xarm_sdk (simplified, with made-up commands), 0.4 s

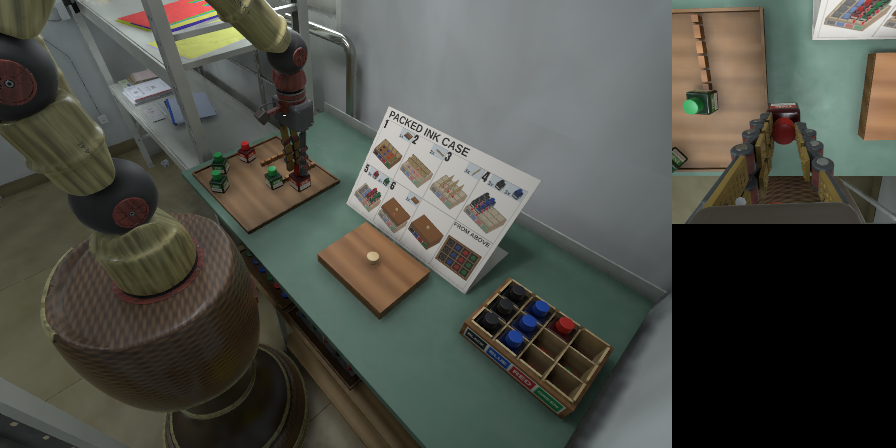R 391 183 178, -1 1 -100, 37 -93 -1, 25. Base. Camera 231 -543 715, 23 66 -72, 94 -35 -2
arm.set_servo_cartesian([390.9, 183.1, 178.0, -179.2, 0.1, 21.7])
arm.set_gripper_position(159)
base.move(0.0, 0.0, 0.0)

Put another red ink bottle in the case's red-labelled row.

arm.set_servo_cartesian([441.3, 92.6, 174.7, -179.7, 0.2, 21.3])
arm.set_gripper_position(96)
